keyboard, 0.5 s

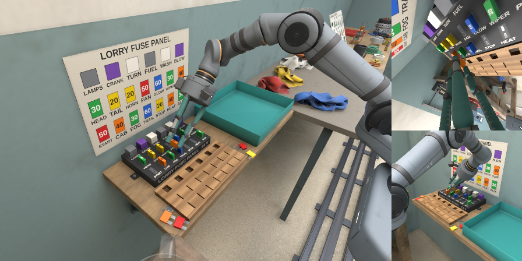R -54 434 518, -43 75 -51, 47 67 58, 34. Base. Camera 542, 2 61 79, 100 -3 0

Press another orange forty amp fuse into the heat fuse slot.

> d52 f14 w70 k1 j1 x8
